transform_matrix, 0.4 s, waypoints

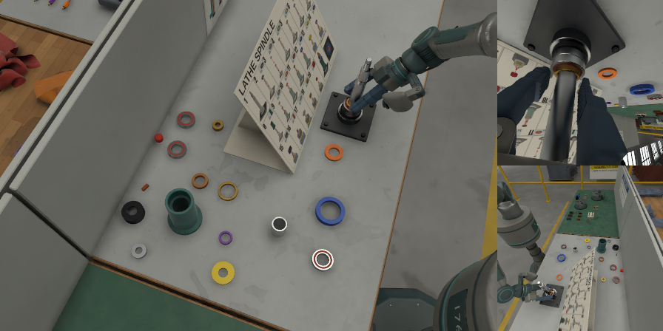R 301 -606 90, 62 21 -75, -19 98 12, 49. Base. Camera 589 121 1116, 1 -46 -89, -100 -2 1
matrix: -0.759 -0.188 0.624 0.301 -0.068 0.975 0.211 -0.606 -0.648 0.118 -0.752 0.090; gripper: 0.049
base: 0.000 0.000 0.000

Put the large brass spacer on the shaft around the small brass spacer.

matrix: -0.761 -0.191 0.620 0.258 -0.069 0.974 0.215 -0.603 -0.645 0.121 -0.755 0.130
base: 0.000 0.001 0.000
